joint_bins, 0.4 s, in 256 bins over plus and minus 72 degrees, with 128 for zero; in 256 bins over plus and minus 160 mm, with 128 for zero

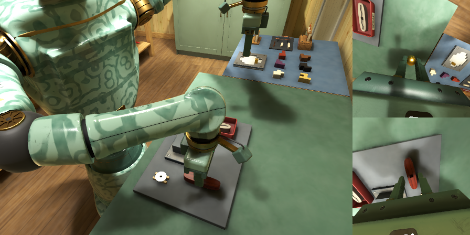R joints 98 18 -93 76 -124 104 10, 565 -78 912, 0 0 -100, 28 -96 0, 36. L joints 140 57 -123 104 143 -105 93, 481 325 1047, 1 0 -100, -35 94 0, 23. Torso joints 273. Base. Camera 715 -331 1368, -48 56 -67, 79 60 -6

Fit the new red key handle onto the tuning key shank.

125 128 127 127 127 125 129 83 128 128 128 128 128 128 128 0 128 128 128 128
